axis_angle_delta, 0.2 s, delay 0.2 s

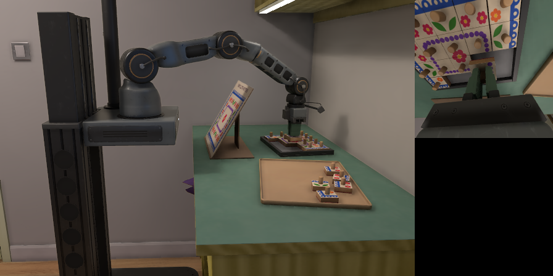R 640 185 77, -1 0 -100, 13 -99 0, 11. Base. Camera 238 -1207 406, 4 97 -24, 100 -4 0

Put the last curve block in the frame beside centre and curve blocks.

position: 0.0 0.0 -2.9; rotation: -0.23 -0.58 -0.78 0.5; gripper: 0.0
